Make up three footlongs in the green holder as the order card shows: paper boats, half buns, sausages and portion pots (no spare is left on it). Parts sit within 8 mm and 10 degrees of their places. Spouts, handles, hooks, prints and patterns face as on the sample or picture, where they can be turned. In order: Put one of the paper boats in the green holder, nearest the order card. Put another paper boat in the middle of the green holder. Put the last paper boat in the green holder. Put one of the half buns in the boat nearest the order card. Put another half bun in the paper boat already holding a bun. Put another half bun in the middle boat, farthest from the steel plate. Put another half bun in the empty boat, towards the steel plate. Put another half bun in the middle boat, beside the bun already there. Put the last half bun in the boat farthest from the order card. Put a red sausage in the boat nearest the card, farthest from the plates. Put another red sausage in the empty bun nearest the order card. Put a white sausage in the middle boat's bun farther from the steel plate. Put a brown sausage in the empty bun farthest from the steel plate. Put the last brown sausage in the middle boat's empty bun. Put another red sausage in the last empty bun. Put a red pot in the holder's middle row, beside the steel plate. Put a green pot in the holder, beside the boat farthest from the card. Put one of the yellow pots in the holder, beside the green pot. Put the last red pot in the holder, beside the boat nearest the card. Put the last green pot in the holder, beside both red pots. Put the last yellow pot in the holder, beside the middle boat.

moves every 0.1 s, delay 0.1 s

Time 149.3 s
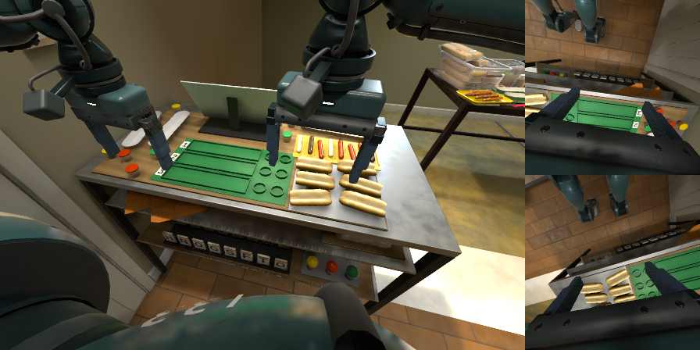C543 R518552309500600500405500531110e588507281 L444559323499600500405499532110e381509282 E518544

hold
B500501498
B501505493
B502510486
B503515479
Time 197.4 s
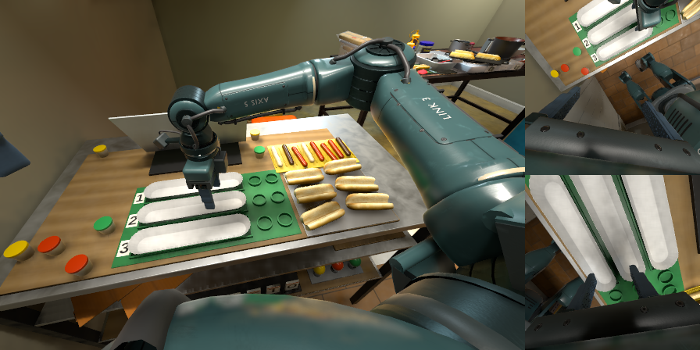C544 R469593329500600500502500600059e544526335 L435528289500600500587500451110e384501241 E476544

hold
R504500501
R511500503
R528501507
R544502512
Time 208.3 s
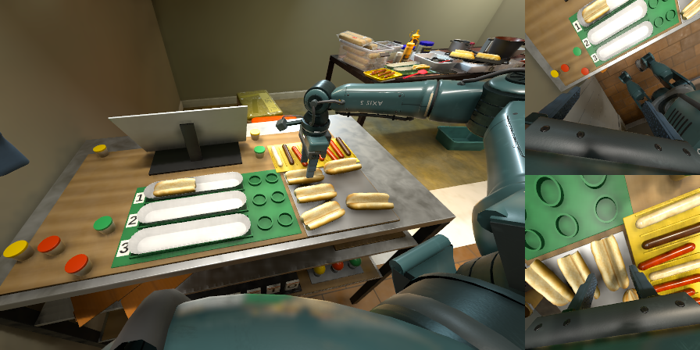C544 R532603365500600500491500600058e593533323 L435527289500600500587500451110e384500241 E476544

R500501500
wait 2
R500500500500498500500
R501501500500496500500
R501502500500495500500
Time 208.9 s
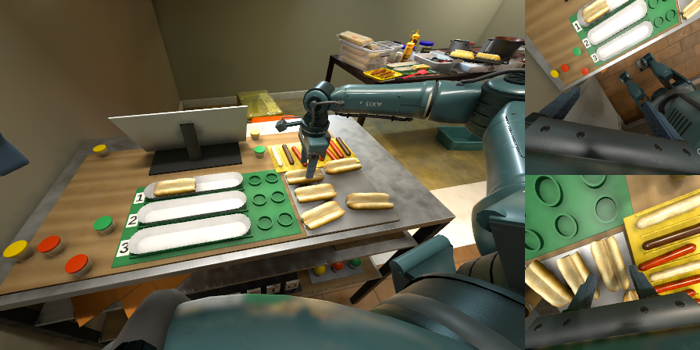C544 R532603365500600500488500599058e593533323 L435527289500600500587500451110e384500241 E476544

R501503499500495500500
R501506499500496500500
R501508500
R500510500
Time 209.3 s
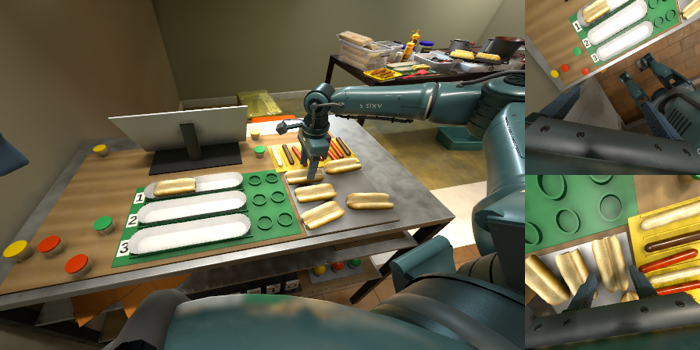C544 R533606365501600500483500598058e593534323 L435527289500600500587500451110e384500241 E476544

R499511500
R500509500
R500507500500500500497
hold
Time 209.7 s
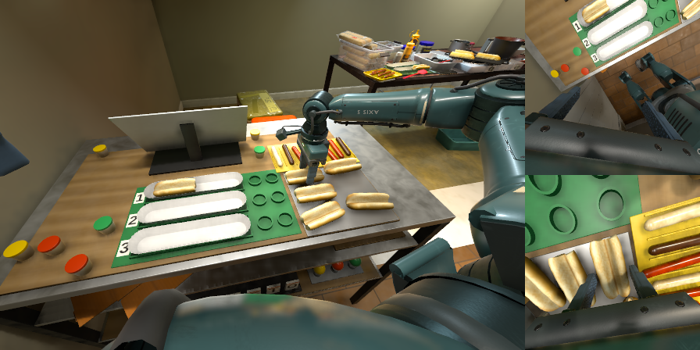C544 R532610365500600500483500598056e593536323 L435527289500600500587500451110e384500241 E476544

R500500500500500500497
hold
R500499500500500500497
hold
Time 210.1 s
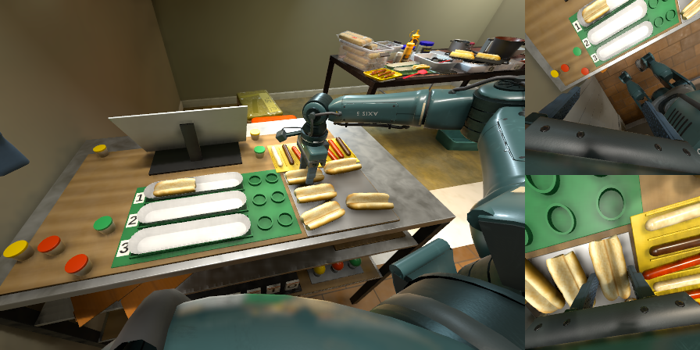C544 R532610365500600500483500598051e593536323 L435527289500600500587500451110e384501241 E476544

R500500500500500500497
hold
hold
hold
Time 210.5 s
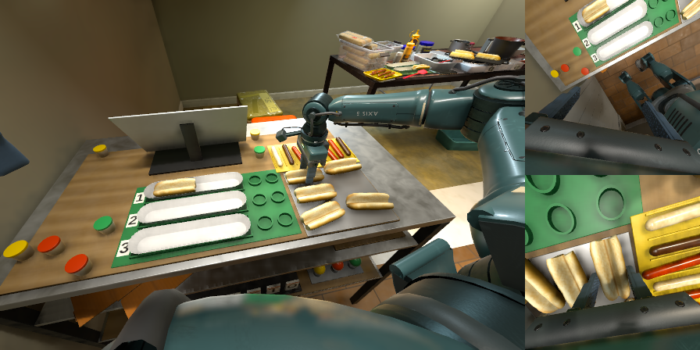C544 R532610365500600500483500598048e593536323 L435527289500600500587500451110e384501241 E476544

R500494500500500501497
R498487500500500501496
R491474499500500500509
R480466497500500499497e489484506
